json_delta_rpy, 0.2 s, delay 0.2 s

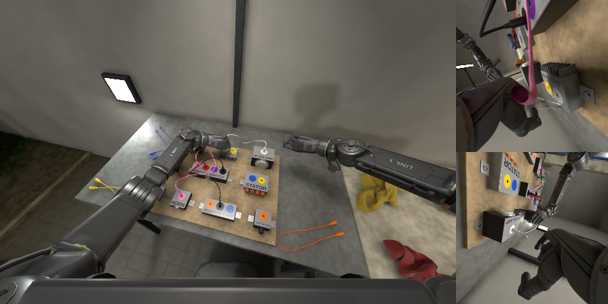R 567 -270 164, 86 6 -50, -6 100 0, 31, tips 13 9 91, 13 70 91, 6 36 62, -8 34 55, -18 33 49. L 652 6 79, 73 -52 -45, 58 81 0, 1, tips 15 -29 90, 15 -48 91, 5 -37 53, -9 -35 47, -18 -35 43. Base. Head 0 50. Camera 131 -1 622, 64 0 -77, 0 -100 0

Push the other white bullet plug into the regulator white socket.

{"left": {"position": {"x": -0.1, "y": -1.1, "z": -5.2}, "rotation": {"roll": 0.3, "pitch": 0.3, "yaw": 0.0}, "grip": 0.00}}
